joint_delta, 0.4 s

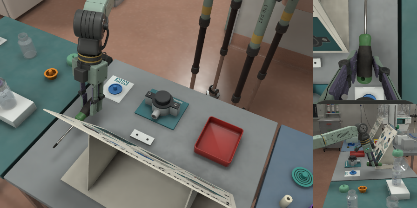R joints 42 89 -79 87 -97 84 -152, 859 39 69, 27 13 -95, 30 -95 -5, 33. Torso joints 617. Camera 1087 562 734, -44 -46 -77, -74 68 2

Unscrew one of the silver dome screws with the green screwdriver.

R631497527692536534598494
